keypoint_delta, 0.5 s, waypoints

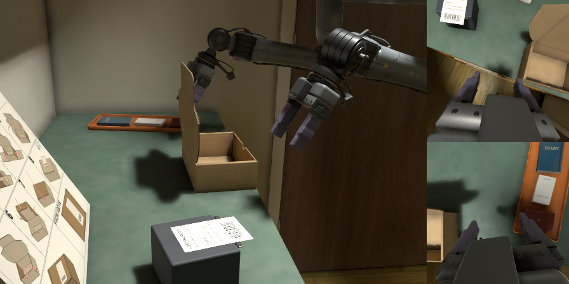R -76 320 1295, -45 88 -17, -33 1 94, 91. L 161 280 847, -50 85 -17, -32 1 95, 77. Base. Camera 1242, 1 33 94, 100 -2 0

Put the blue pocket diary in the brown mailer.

R332518575478505521524504532 L500500500 B500500500
